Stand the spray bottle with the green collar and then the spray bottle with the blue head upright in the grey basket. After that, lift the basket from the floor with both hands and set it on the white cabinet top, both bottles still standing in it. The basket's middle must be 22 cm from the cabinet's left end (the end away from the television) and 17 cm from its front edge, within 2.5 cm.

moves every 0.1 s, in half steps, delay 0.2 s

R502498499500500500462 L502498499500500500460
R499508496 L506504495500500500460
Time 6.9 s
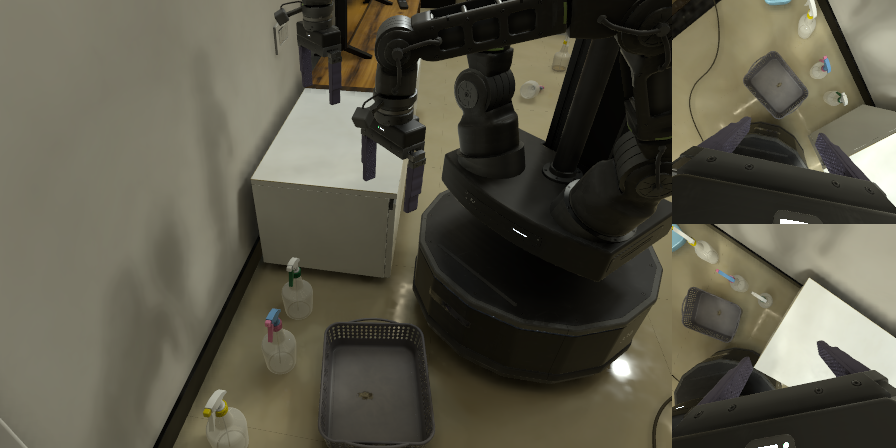C540 R488619514500600500444500583110e572540519 L522629428500600500444500583110e605548420

R497522490 L513516490500498500460
R492542481498496501500 L522530483501492502500
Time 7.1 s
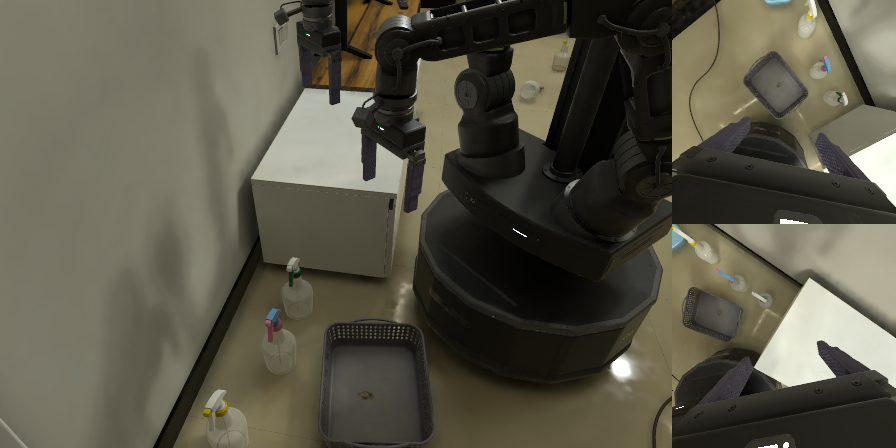C540 R488619513500600500444500583110e572540519 L522629427500600500444500583110e605548420

R485562471497490502500 L530542474504484502460
R480578465497486502500 L535548470507476502464
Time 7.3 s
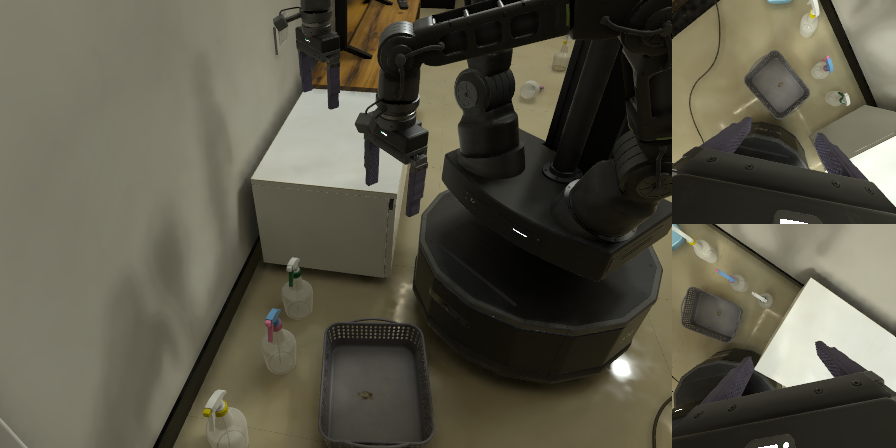C540 R488622512500600500444500583101e571540520 L524632426500600500443500582102e606548419

R479586461495482504500 L538550470508472501500
R478590459495478507500 L538552470508468501500
